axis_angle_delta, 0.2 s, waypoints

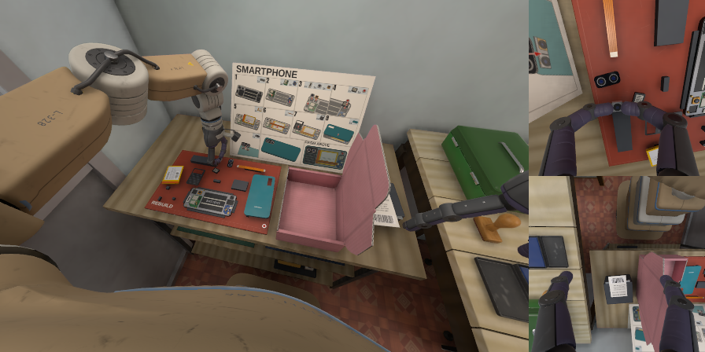R 254 -240 276, 0 0 -100, 0 100 0, 126, tips 0 -74 146, 0 74 147. L 490 284 28, -9 1 -100, -100 3 9, 9, tips 0 13 130, 0 -12 130. Base. Camera 95 18 543, 57 15 -80, 25 -97 0

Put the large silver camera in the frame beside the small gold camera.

left position: -2.0 0.5 0.6; rotation: -0.17 -0.89 0.43 1.2; gripper: 0.0; thumb: 0.0 -0.5 -0.2; index: 0.0 0.7 -0.3
base: 0.0 0.0 0.0
